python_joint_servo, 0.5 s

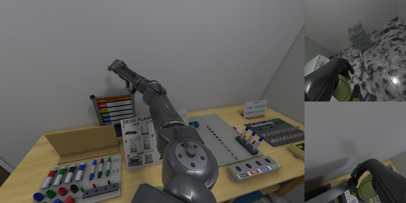R joints 90 59 -67 45 35 -100 77, 481 -684 327, -1 0 -100, -21 -98 1, 22, tips 14 28 124, 24 65 125, 6 65 125, -10 41 57, -22 41 51. L joints 104 71 -88 77 63 -84 53, 521 566 350, -3 -3 -100, -66 -75 4, 19, tips 17 -23 106, 17 -71 108, 6 -44 74, -10 -40 66, -21 -39 60. Torso joints 465. Base. Head -66 31. Camera 60 -82 677, 34 -78 -52, -92 -40 0
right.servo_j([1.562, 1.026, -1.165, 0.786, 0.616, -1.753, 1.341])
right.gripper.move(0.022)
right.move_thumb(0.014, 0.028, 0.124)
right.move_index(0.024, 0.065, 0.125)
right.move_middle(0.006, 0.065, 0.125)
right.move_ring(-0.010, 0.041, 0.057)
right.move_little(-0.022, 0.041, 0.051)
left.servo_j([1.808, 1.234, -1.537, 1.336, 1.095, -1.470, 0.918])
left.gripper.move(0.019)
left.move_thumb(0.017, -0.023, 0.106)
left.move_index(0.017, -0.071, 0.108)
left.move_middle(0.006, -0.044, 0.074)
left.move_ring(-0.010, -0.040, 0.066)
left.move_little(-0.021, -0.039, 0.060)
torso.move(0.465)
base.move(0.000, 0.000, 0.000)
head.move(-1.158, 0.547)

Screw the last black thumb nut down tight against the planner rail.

right.servo_j([1.577, 0.983, -1.168, 0.711, 0.588, -1.774, 1.385])
right.gripper.move(0.007)
right.move_thumb(0.018, 0.048, 0.118)
right.move_index(0.023, 0.056, 0.122)
right.move_middle(0.006, 0.054, 0.121)
right.move_ring(-0.010, 0.043, 0.056)
right.move_little(-0.021, 0.041, 0.051)
left.servo_j([1.807, 1.236, -1.537, 1.337, 1.096, -1.470, 0.918])
left.gripper.move(0.020)
left.move_middle(0.006, -0.044, 0.073)
left.move_ring(-0.010, -0.041, 0.065)
head.move(-1.155, 0.547)
